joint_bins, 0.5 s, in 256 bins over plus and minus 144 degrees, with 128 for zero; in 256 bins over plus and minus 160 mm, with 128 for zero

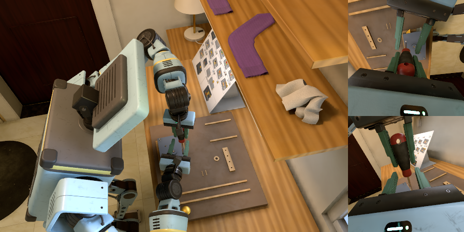R joints 87 52 -71 138 -149 16 -141, 414 -4 200, 33 94 -6, 94 -33 1, 46. L joints 150 17 -96 103 117 -86 -26, 422 16 233, 1 -1 -100, -94 34 -1, 33. Torso joints 359. Base. Camera 370 -632 1152, 3 63 -78, 99 -14 -7

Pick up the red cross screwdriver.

132 142 123 133 133 118 126 107 131 127 124 128 130 131 147 47 128 128 128 128
